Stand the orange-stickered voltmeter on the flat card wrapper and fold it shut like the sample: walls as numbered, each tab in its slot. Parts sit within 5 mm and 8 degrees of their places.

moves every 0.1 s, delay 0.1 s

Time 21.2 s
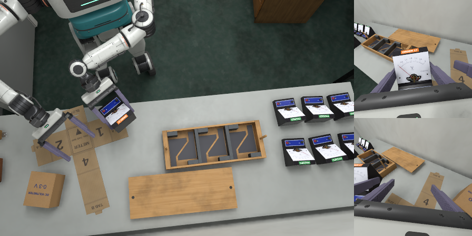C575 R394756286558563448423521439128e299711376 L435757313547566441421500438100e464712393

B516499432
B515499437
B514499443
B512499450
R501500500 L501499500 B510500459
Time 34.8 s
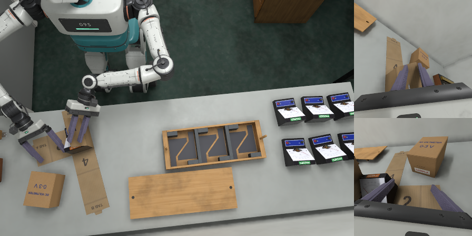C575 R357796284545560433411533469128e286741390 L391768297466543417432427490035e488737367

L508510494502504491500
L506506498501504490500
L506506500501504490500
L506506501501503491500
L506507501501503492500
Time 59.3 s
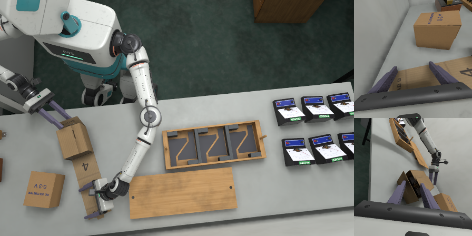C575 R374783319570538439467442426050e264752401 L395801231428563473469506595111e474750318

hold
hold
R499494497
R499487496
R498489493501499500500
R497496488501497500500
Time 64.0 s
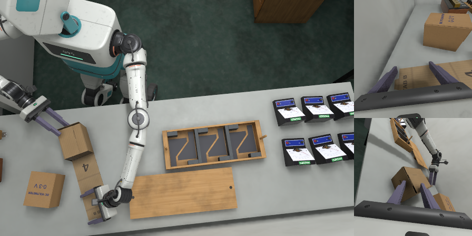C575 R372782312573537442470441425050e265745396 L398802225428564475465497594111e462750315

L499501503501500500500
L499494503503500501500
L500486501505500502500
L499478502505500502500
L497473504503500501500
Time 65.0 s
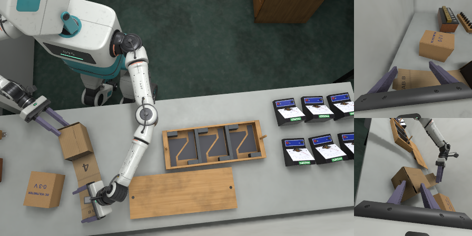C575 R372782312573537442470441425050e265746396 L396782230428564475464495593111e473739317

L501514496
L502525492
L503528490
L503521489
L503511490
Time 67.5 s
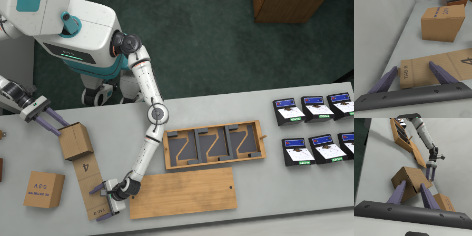C575 R372782312573537442470441425050e265746396 L408800229430564468464507593111e482749320

L496502506504500501500
L497503505506500502500
L497504505507501503500
hold
hold
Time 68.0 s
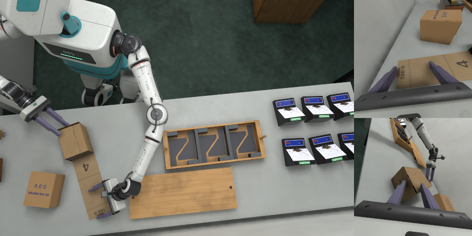C575 R372782312573537442470441425050e265746396 L406801231428564473464499593111e480749320

L501500498498500499500
L502498496495500497500
L503497493496500498500
L502499492
L502502494504500502500
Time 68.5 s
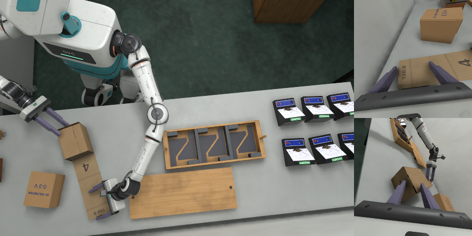C575 R372782312573537442470441425050e265746396 L407800229429564470464504593111e480749319

L501504497507500503500
L499504501505500502500
L498502505501500500500
L499502505497500498500
L498501503493500497500
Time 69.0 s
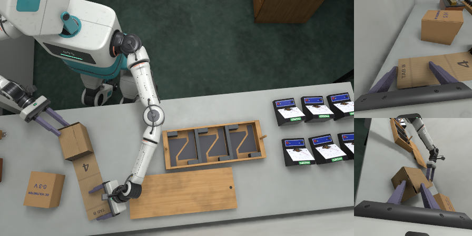C575 R372782312573537442470441425050e265746396 L407801230428564473464498593111e477750318

L498500504491500496500
L498497505490501496500
L498497506490501496500
L497497507492501497500
L496499510495501498500
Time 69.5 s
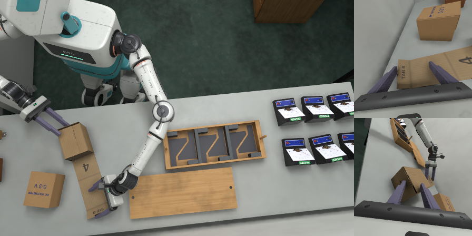C575 R372782312573537442470441425050e265746396 L406799232433563461464519592111e489747323

L495501513497501498500
L493502516500500500500
L493505519504501501500
L495511515510501502500
L497508506513501504500
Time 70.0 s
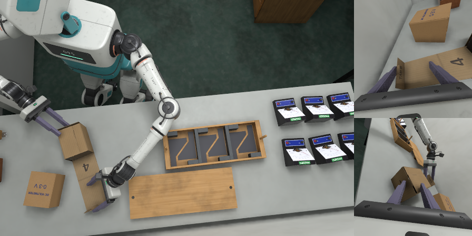C575 R372782312573537442470441425050e265746396 L404799239432563462464516592111e492746325

L498495503513501505500
L498479503512500505500e493490496
L497466506508500503500
L496459509504500501500
L494457514504500501500
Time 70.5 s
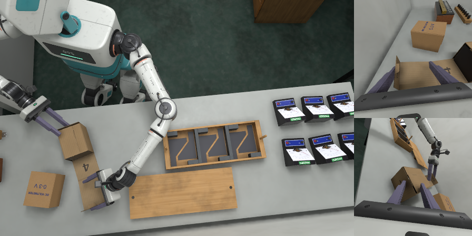C575 R372782311573537442470441425050e265745396 L403786242428564474464498593111e491740323

L492456518504501502500
L491457522504501502500
L492465521505500502500
L499492502508500504500
L507521481511500506500
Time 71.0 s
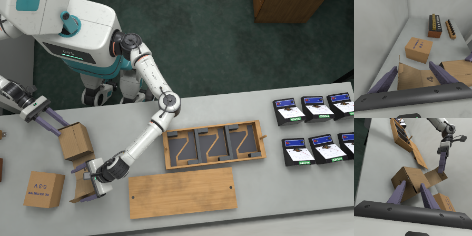C575 R372782311573537442470441425051e265745396 L399768250425563480464487592111e492733325

L510535472512500507500
L509534473512500507500
L508534477510499507500
L506533482507498507500
L503530491505499505500
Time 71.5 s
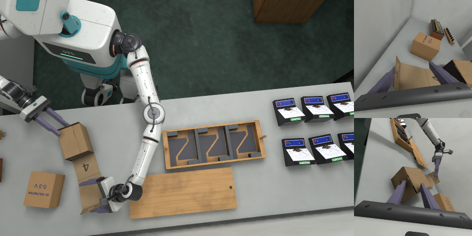C575 R372782311573537442470441425050e265745396 L404784238418556491467465588111e478743318

L499525498504499502500
L498515500503499501500
hold
hold
hold
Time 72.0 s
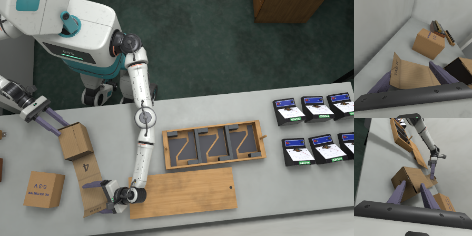C575 R372782311573537442470441425050e265745396 L404792238416553493467459585111e469749316

L499500503502500500500
L498499507505499502500
L496497508507499503500
L495493508507500502500
L492478509505500502500
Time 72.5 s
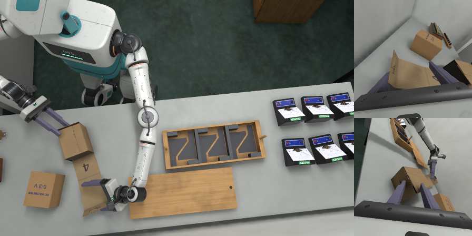C575 R372782311573537442470441425050e265745396 L402791241414551497468451581111e471749317

L491463512504500502500
L490456514504501500500
L488456516504502498500
Re500500498 L486458520504503497500e506474502
L487460523504503498500e507475503
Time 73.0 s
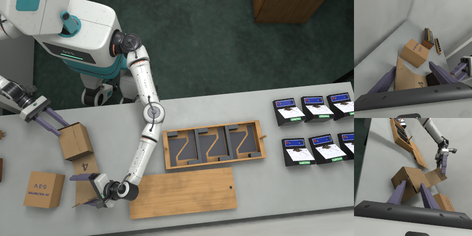C575 R372782311573537442470441425051e265745396 L396768250415553503469446578111e478738318

L487461525508502501500
L486462526512501504500
L485466528514500506500
L484470530516500507500
L484474531517501507500
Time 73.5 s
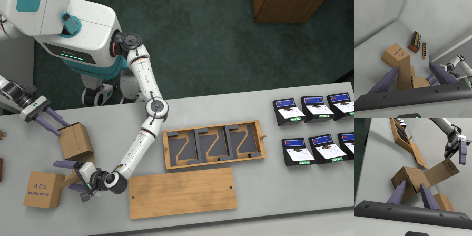C575 R372782311573537442470441425051e265745396 L388748265412544515474428564111e482732320

L483479533517501507500
L483486534517500507500
L484494534517500507500
L486504530517500507500
L490513524517500507500
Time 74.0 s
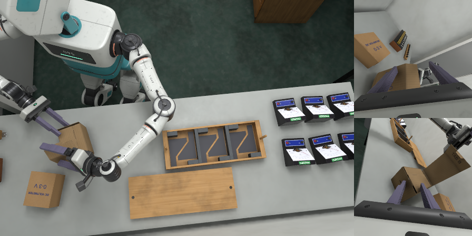C575 R372782311573537442470441425051e265745396 L379742283407526526485408537111e489737323

L497521509516501507500
L502526494514501506500
L504528488509501504500e492515497
L504526489504500501500e493510497
L502516493501500500500
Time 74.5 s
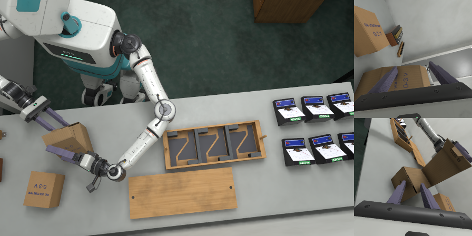C575 R372782311573537442470441425051e265745396 L380755282405511531494402517111e488747322

hold
L500501499
hold
hold
R500507499503500500505 L501511497
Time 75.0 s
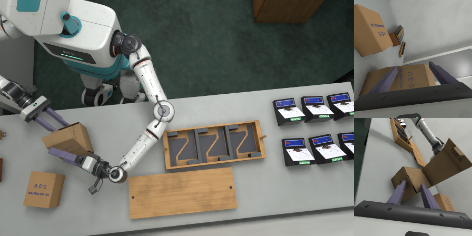C575 R372782311573537442470441425051e265745396 L380756282406511531494402517111e487747322

L502521494
L501524494499500499500
L500522497496500498500
L499520503490500496500
R500505499 L497518508484500494500
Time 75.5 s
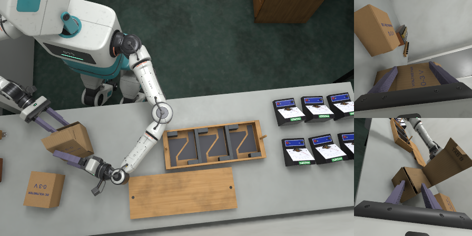C575 R372783311573537443470442424056e265745396 L380768281406517530491403524111e486751322

R501500499502500501500 L496513509480500492500
R502496499 L496509510479500492500
R502494499 L496506510479500492500
R499494499501500499500 L497505510480500492500
R489495495505503495500 L497505509482500492500
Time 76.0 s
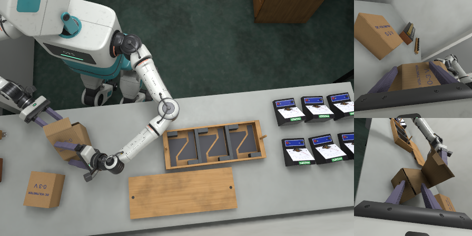C575 R373781311573538444471443423056e265743395 L378773286410540518477423559111e493744325

R479498491510506491500 L497505507484500494500
R481509492513507489500e497503508 L498504505488500496500e505489502
R487520495514506489500e499516505 L499503503492500496500
R494524498514505489500e500522503 L499504503491500496500
R498523499512504490500 L499505505488500495500
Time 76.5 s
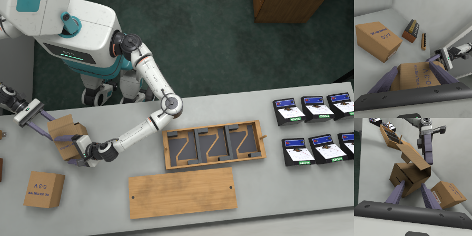C575 R365787308574538445453470417056e264746399 L377775289415552507470441575111e496738327

R501522498509502492500 L499506505486500494500
R501519497506501495500 L498506504485500494500
R501512498504500498500 L498507504485500494500
L499506504486500495500
L499505503488501495500
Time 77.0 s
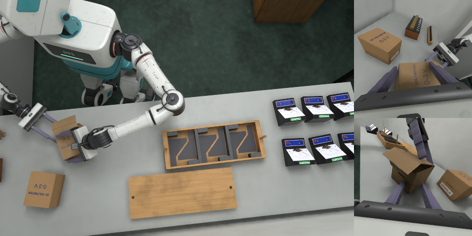C575 R365795307577537448450483415056e265754398 L376778291421560491465468588111e498731328

L499505502490501496500
L499505501492500496500
L500504501493500497500
L500503501495500498500
L500502501497500499500
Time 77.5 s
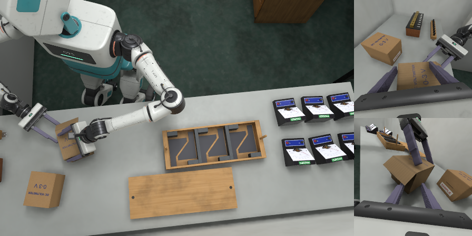C575 R365795307577537448450483415056e265754398 L376780292425563482464484592111e497727329

R499500501
R498501504500500501500 L500502500
R494502508504498504500
R490502511508497508500
R488501516510496510500
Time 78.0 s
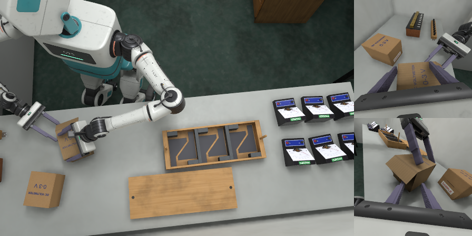C575 R363795310575545452453485413056e264750399 L375780292425563481464485592111e497727329

R489500518509496510500
R492500512506497506500
hold
hold
hold
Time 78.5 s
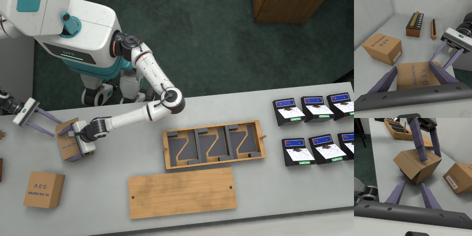C575 R359795316572556460458489410056e264745400 L375780292425563481464485592111e497727329

hold
hold
R501500500
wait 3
R497494505504498504500
R494488509508496508500
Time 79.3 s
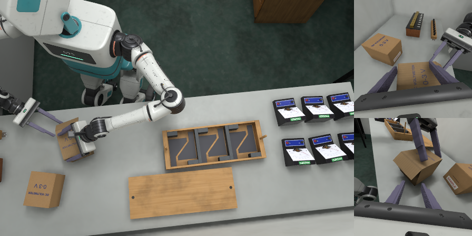C575 R359794317572558462460490409056e264744400 L375780292425563481464485592111e497727329

R495482506509496510500
R499479500510496510500e510475476
R511478490510495509500e516473465
R519481482508496508500e523476458
R516492486504498505500e518489470 L501501499502499500500
